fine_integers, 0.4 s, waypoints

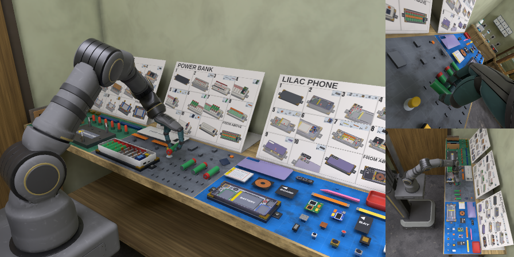R 522 27 60, 0 0 -100, 17 -99 0, 13, tips 13 25 104, 18 51 105, 3 52 105. Base. Camera -184 -594 494, 74 57 -37, 60 -80 -2
52249,2651,6013,-31268,-2625,11,1340,1263,2507,10426,1794,5058,10546,296,5156,10534,0,0,0

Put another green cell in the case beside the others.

50312,7315,7163,-26941,-14175,1104,0,1297,3154,10280,1753,4463,10365,312,5003,10490,0,4,0
